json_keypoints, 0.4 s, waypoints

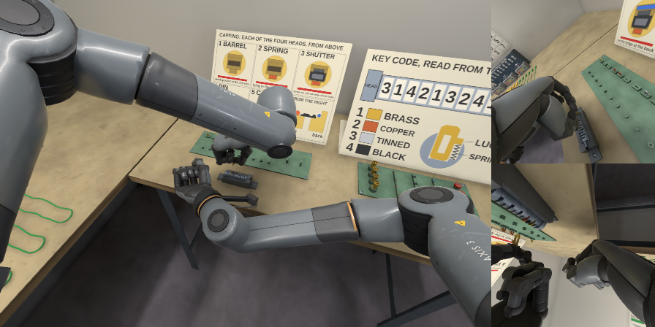R 529 191 918, 81 37 46, 16 61 -78, 0, tips 38 63 102, 25 42 64, 6 40 65, -13 37 59. L 555 87 881, 1 0 -100, -19 -98 0, 0, tips 17 -39 108, 24 -50 109, 6 -44 66, -13 -42 59. Base. Head 6 46. Camera 130 8 1322, 69 7 -72, 10 -99 0
{"right": {"points": [431.8, 146.2, 863.1, 527.4, 184.6, 925.6, 530.5, 196.8, 910.1], "thumb": [37.7, 63.2, 102.3], "index": [24.8, 42.4, 64.4], "middle": [5.6, 40.3, 64.5], "ring": [-13.0, 37.3, 59.3]}, "left": {"points": [553.1, 86.7, 1001.0, 552.9, 77.0, 881.0, 556.8, 96.6, 881.1], "thumb": [17.3, -38.7, 107.6], "index": [24.2, -50.3, 109.1], "middle": [5.6, -43.8, 66.1], "ring": [-13.4, -41.8, 58.7]}, "base": [0.0, 0.0, 0.000], "head": [0.100, 0.803]}

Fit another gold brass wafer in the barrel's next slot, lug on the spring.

{"right": {"points": [431.8, 146.2, 863.1, 527.4, 184.6, 925.5, 530.6, 196.8, 910.0], "thumb": [37.0, 64.4, 101.7], "index": [24.8, 42.0, 63.8], "middle": [5.6, 40.4, 64.9], "ring": [-12.7, 37.2, 59.8]}, "left": {"points": [537.2, 77.3, 993.1, 537.4, 67.4, 873.1, 538.4, 87.4, 873.2], "thumb": [17.9, -41.9, 106.3], "index": [23.8, -47.0, 107.1], "middle": [5.6, -43.8, 66.5], "ring": [-13.2, -41.5, 59.2]}, "base": [-0.3, 0.0, 0.000]}
